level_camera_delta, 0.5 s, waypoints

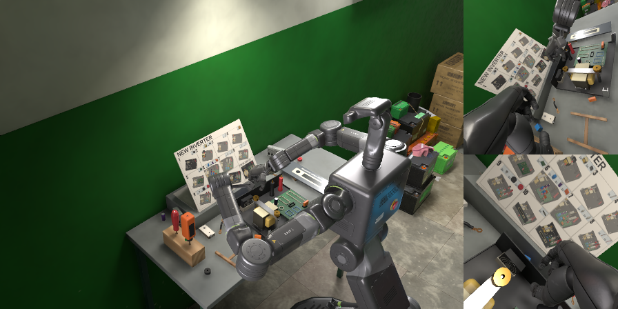R 109 1253 1529, 3 100 8, -80 -2 60, 14, tips 15 27 124, 15 68 125, 6 43 74, -10 40 66, -21 39 60. L -27 1103 1230, 1 100 0, -1 0 -100, 27, tips 16 -18 107, 16 -76 107, 6 -43 74, -10 -40 66, -21 -39 60. Base. Camera 1375, 0 57 82, 100 1 0

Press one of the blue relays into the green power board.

R477512505491514504499t500500500i501499500m500500500l500500500 L500500500500500500500i501499500m500500499r500500500l500500500 B500500500
